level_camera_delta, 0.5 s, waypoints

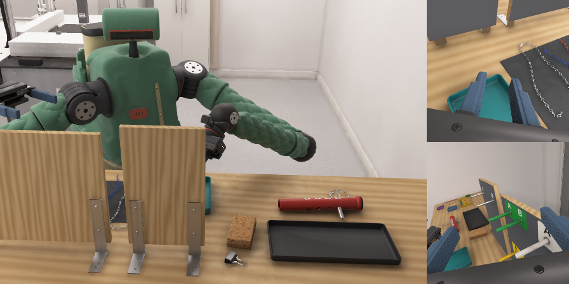R -420 406 1010, 91 7 -41, -41 -4 -91, 110. L -64 652 1137, -50 51 -70, -77 10 63, 31. Camera 764, 1 44 90, 100 -1 0

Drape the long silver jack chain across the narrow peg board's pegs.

R500500500500500500500 L394565503527488492500
